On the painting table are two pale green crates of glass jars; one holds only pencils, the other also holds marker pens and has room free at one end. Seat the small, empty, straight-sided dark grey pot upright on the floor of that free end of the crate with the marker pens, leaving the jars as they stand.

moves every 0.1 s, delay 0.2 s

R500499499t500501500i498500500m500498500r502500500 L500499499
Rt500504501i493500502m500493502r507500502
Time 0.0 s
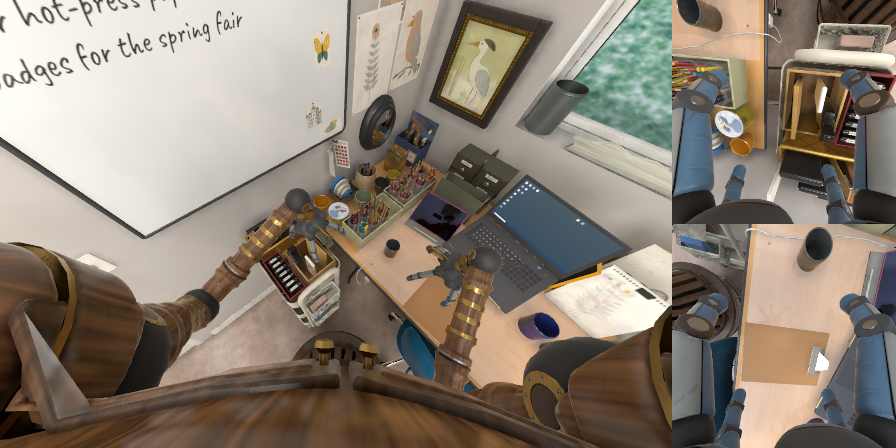C557 R600714329493598519599505512195t500390679i609500679m500609679r391500679e562671225 L480705371514598514501514401196t500610679i610500679m500390679r390500679e404660285

Rt500523507i485500504m500485504r515500504
Rt500523507i485500504m500485504r515500504
Rt500523505i485500503m500485503r515500503
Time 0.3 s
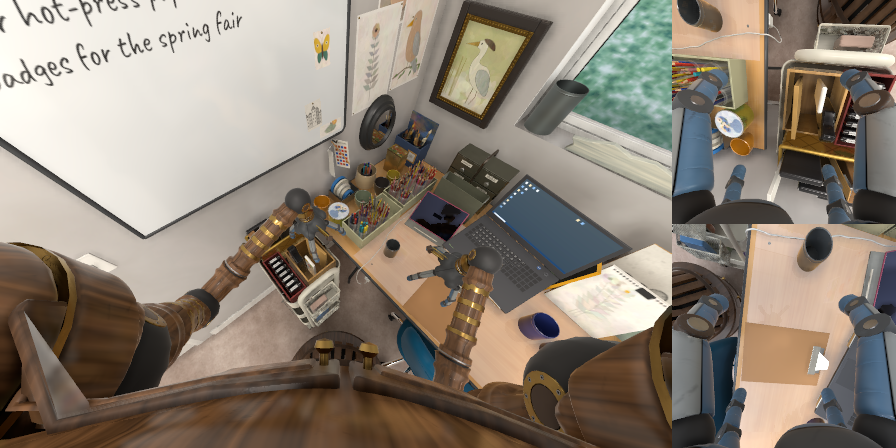C557 R601713329493598519599505512191t500394680i605500680m500605680r395500680e562671225 L480704371514598514501514401196t500610679i610500679m500390679r390500679e404660285

Rt500526502i485500503m500485503r515500503
Rt500530499i487500502m500485502r513500502
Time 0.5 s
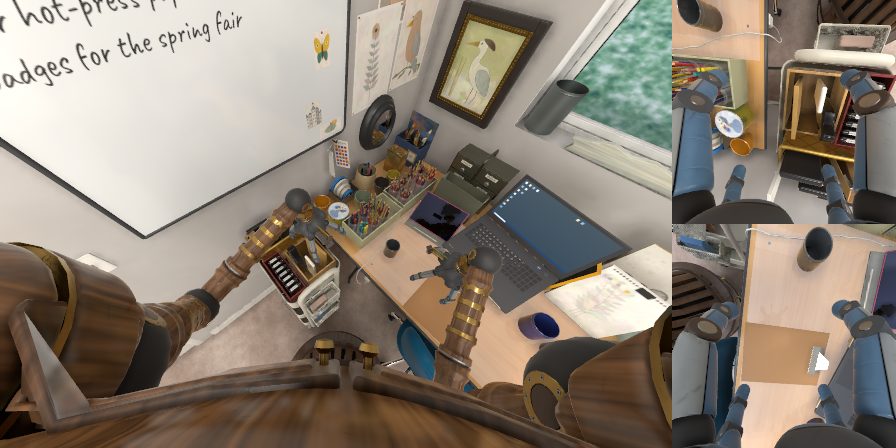C557 R601713329493598519599505512162t500413686i594500683m500594683r406500683e562671225 L480705371514598514501514401196t500610679i610500679m500390679r390500679e404660285

Rt500530497i490500501m500485502r510500501
Rt500529494i494500500m500485501r506500500
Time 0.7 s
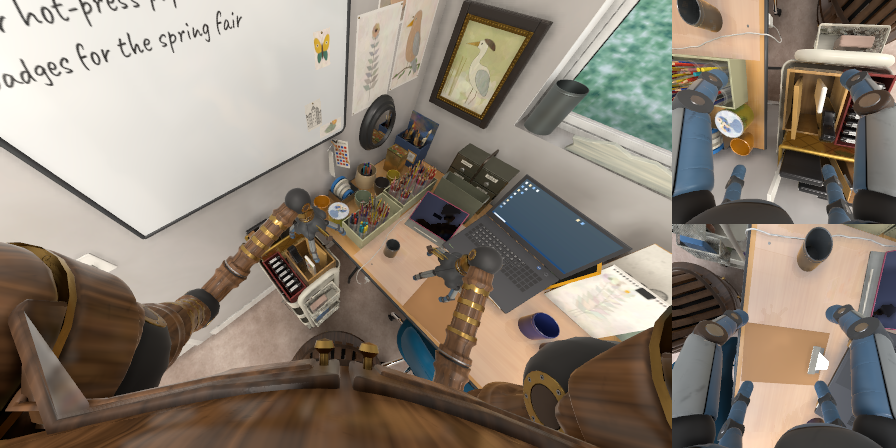C557 R601713329493598519599505512136t500430687i585500685m500585685r415500685e562671225 L480704371514598514501514401196t500610679i610500679m500390679r390500679e404660285

Rt500528491i496500499m500485500r504500499
Rt500527489i496500499m500485500r504500499
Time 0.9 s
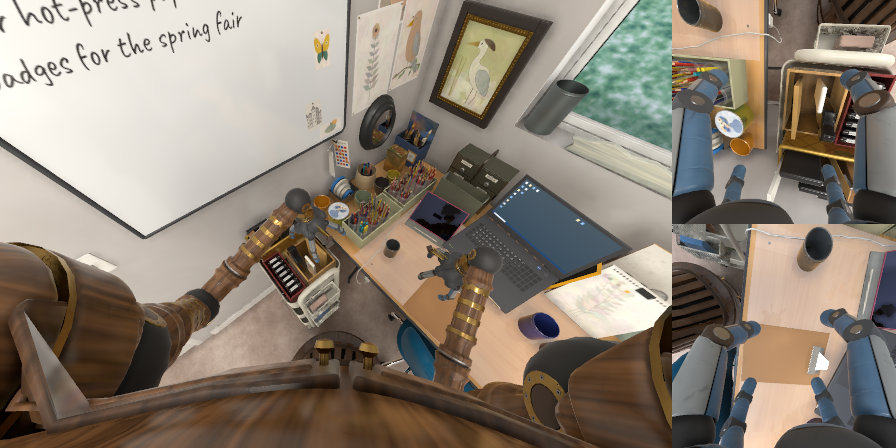C557 R601713329493598519599505512107t500450685i579500685m500576686r421500685e562671225 L480704371514598514501514401196t500610679i610500679m500390679r390500679e404660285

Rt500524488i496500499m500485499r504500499
Rt500520489i496500499m500485498r504500499
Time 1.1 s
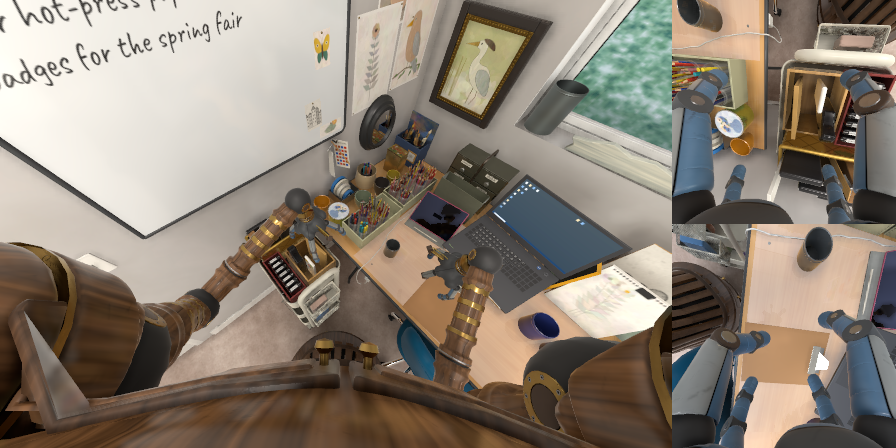C557 R601713329493598519599505512078t500469679i577500685m500567686r423500685e562671225 L480705371514598514501514401196t500610679i610500679m500390679r390500679e404660285

Rt500517491i496500499m500485498r504500499
Rt500515492i496500499m500486497r504500499
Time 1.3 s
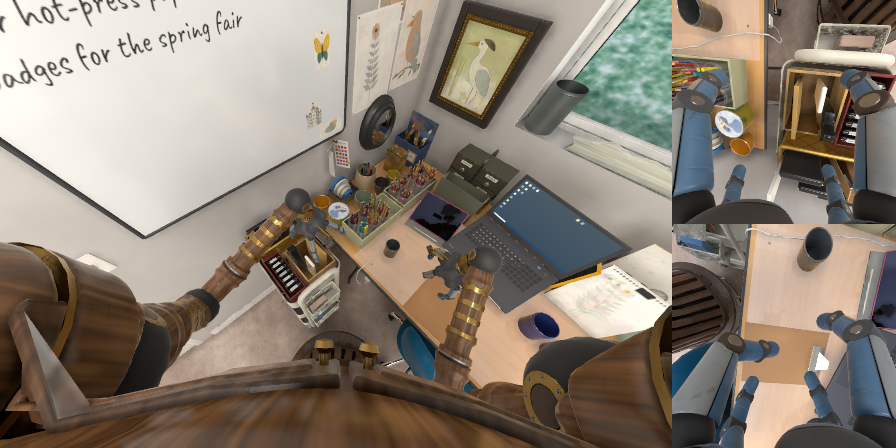C557 R601713329493598519599505512053t500485671i574500684m500557685r426500684e562671225 L480704371514598514501514401196t500610679i610500679m500390679r390500679e404660285

Rt500514492i496500499m500486497r504500499
R499499498t500514491i496500499m500486496r504500499
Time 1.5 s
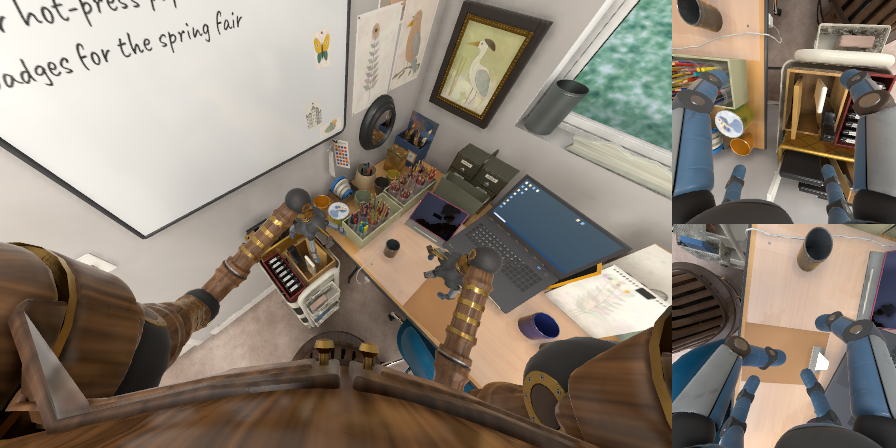C557 R601713329493598519599505512033t500495665i571500683m500548684r429500683e562671225 L480704371514598514501514401196t500610679i610500679m500390679r390500679e404660285

Rt500516483i496500499m500487496r504500499
Rt500516484i496500498m500488496r504500498
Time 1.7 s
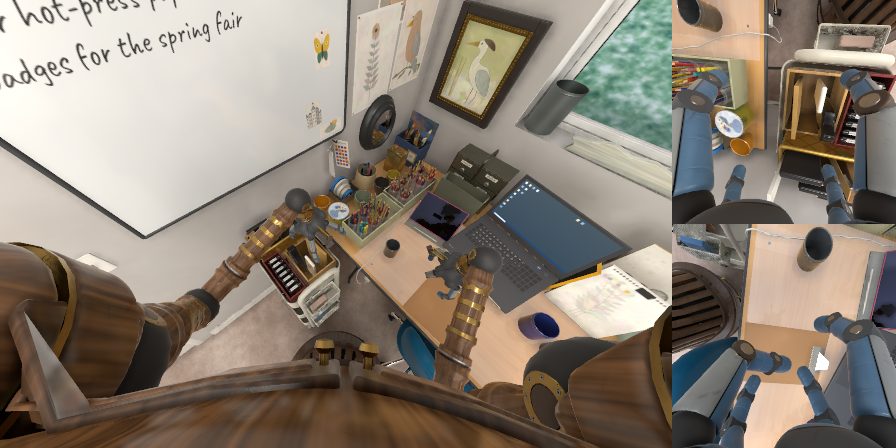C557 R601713329493598519599505512015t500505660i569500683m500540682r431500683e562671225 L480705371514598514501514401196t500610679i610500679m500390679r390500679e404660285

Rt500515484i496500498m500489496r504500498
Rt500513483i496500498m500490497r504500498
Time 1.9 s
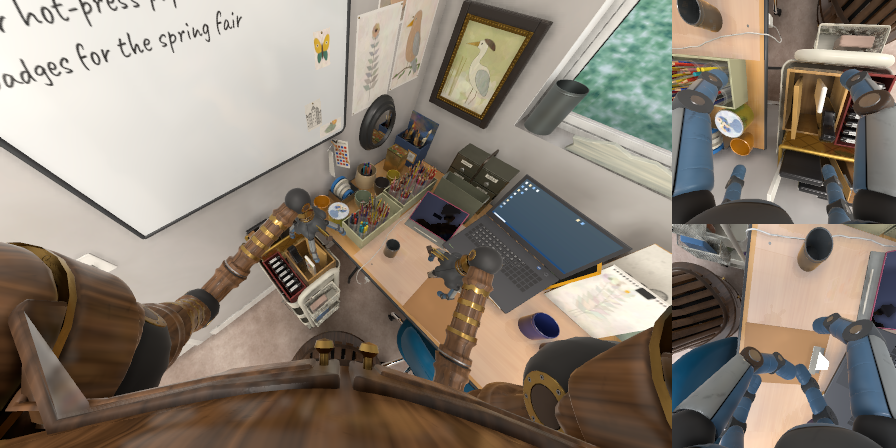C557 R600713329493598519599505512000t500516649i566500682m500531679r434500682e562671224 L480704371514598514501514401196t500610679i610500679m500390679r390500679e404660285

R499500501t500510485i496500498m500491497r504500498 L499500500501500500500
R496500509499497500500t500506489m500491497 L498500502503500500500
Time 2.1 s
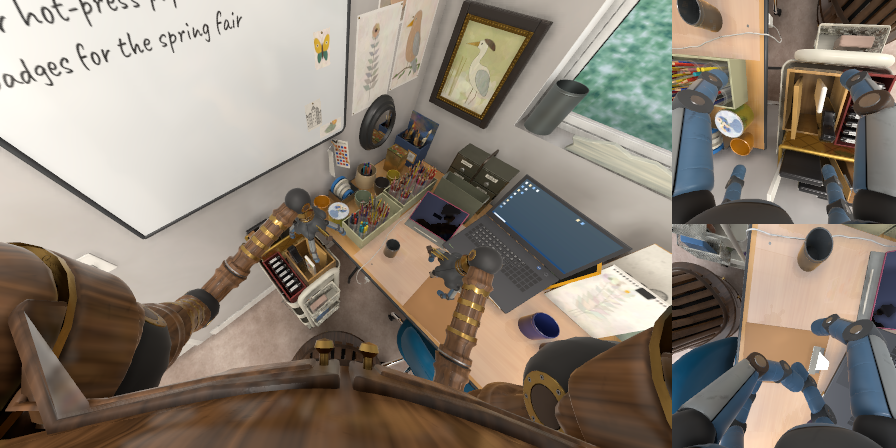C557 R600713329493598519599505512000t500525640i563500680m500525677r437500680e562671224 L480704371514598514501514401196t500610679i610500679m500390679r390500679e404660285

R491499519498495499500t500503492m500491496 L497499505505499500500
R485499530498492499500m500491497 L495499510508499499500
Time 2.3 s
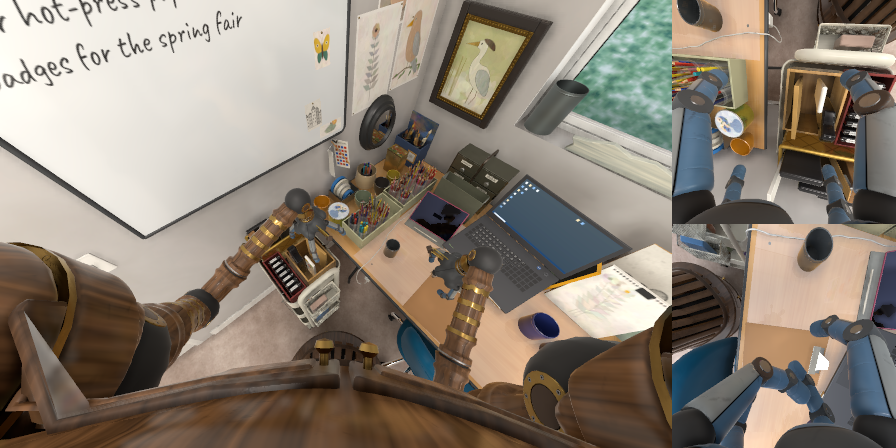C557 R600714330493598519599505513000t500532629i561500679m500519675r439500679e562671227 L480705371514598515501515401196t500610679i610500679m500390679r390500679e403660284

R482500538497490499500t500501495m500491496 L494500513510499499500
R479500543496489499500t500501498m500491496 L493500514512498499500
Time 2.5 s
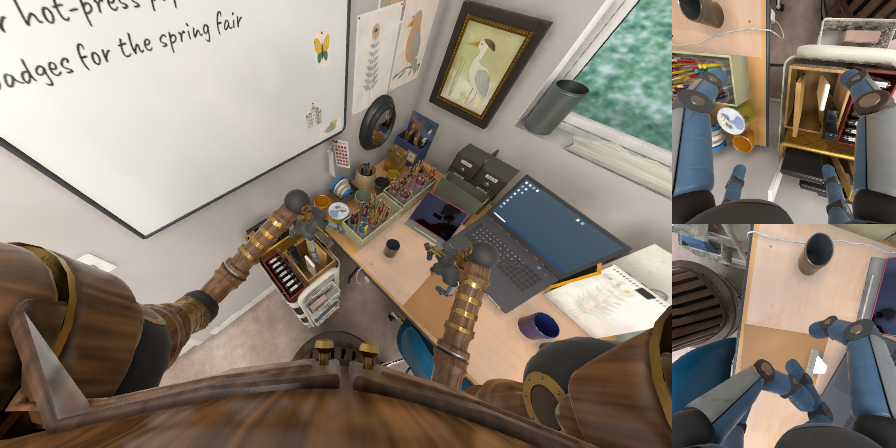C557 R598713335493598517598504518000t500534624i560500679m500514673r440500679e563672233 L479705373514597519502519402196t500610679i610500679m500390679r390500679e402661283

R478501546496488499500m500491496 L492500515513498499500
R477503547496487498500m500491496 L492499515513498499500
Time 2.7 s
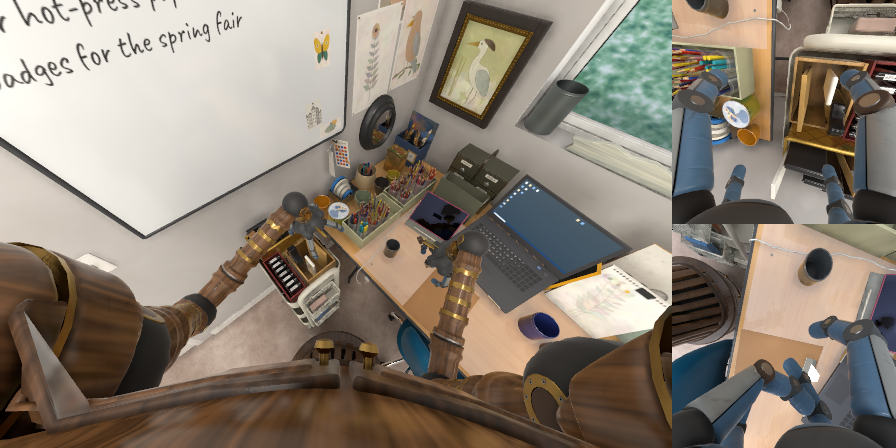C557 R593714344492599513597504526000t500534622i560500679m500510672r440500679e564672243 L478705377515595527503527404196t500610679i610500679m500390679r390500679e401661279

R478506546497487498500m500491495 L492499515513498500500
R478510545497488499500m500491495 L493500515513498500500
